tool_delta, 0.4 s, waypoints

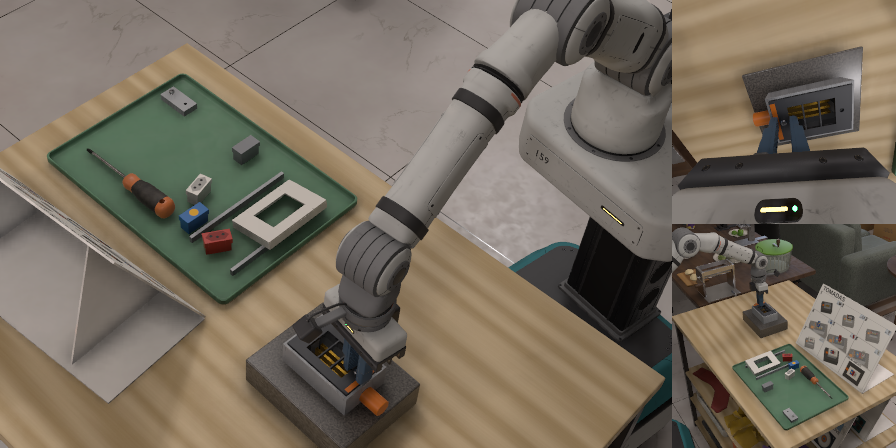R 104 1216 829, 0 100 0, -61 0 80, 16. Camera 1320, 5 75 66, 100 -6 0

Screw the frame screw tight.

R500499500500500500484
